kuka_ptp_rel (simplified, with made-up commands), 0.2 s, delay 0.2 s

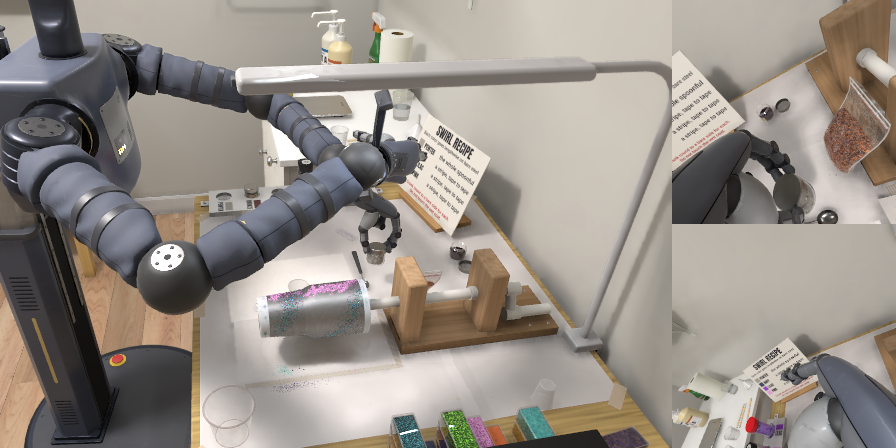R joints 75 47 -65 88 116 -40 56, 625 -79 362, -17 96 -21, 96 12 -25, 93, tips 15 -6 124, 24 100 126, 6 104 125, -10 40 66, -21 39 60. L joints 75 5 -87 69 -137 78 -91, 635 -47 95, -4 -13 -99, -95 -31 8, 32, tips 15 -21 124, 25 -68 126, 7 -69 125, -10 -43 56, -22 -41 51. Torso joints 662. Base. Camera 458 -1022 811, 7 83 -56, 100 -6 3

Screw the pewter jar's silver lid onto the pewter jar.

R: PTP_REL {A1 -0.69, A2 4.19, A3 -1.12, A4 5.88, A5 -4.73, A6 6.47, A7 3.14}
R: GRIP(62.1)
R: SET_thumb({thumb_x 0.0, thumb_y 1.9, thumb_z -0.1})
R: SET_index({index_x -0.3, index_y -5.2, index_z 0.4})
R: SET_middle({middle_x 0.0, middle_y -3.3, middle_z 0.0})
L: PTP_REL {A1 -3.41, A2 8.39, A3 4.73, A4 11.24, A5 3.65, A6 0.59, A7 7.69}
L: GRIP(17.6)
